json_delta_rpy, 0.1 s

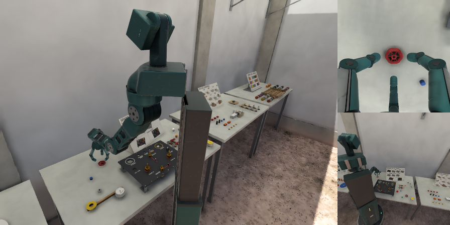R 446 -384 58, 0 0 -100, -16 99 0, 66, tips 0 -41 153, 35 20 152, -36 21 152. Base. Camera -4 644 899, -2 -91 -42, -100 0 4

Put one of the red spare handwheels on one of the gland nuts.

{"arm": {"position": {"x": -0.5, "y": 0.6, "z": -6.1}}}
